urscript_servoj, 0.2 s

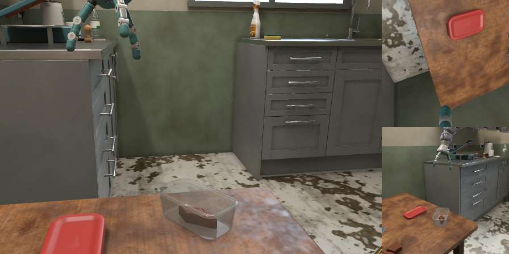R joints 25 33 -18 1 26 -32 -35, 931 -39 338, 2 35 -94, 63 72 29, 142, tips 0 -82 147, 71 41 147, -71 41 147. Torso joints 442. Camera 891 709 366, -16 -95 -27, -99 17 1
servoj([0.4429, 0.5792, -0.3227, 0.0240, 0.4498, -0.5614, -0.6054])
rq_move(0)
set_thumb([0.000, -0.082, 0.147])
set_index([0.071, 0.041, 0.147])
set_middle([-0.071, 0.041, 0.147])
set_torso([0.442])

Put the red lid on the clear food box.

servoj([0.3478, 0.5899, -0.2923, -0.0067, 0.5327, -0.5022, -0.4267])
set_torso([0.443])
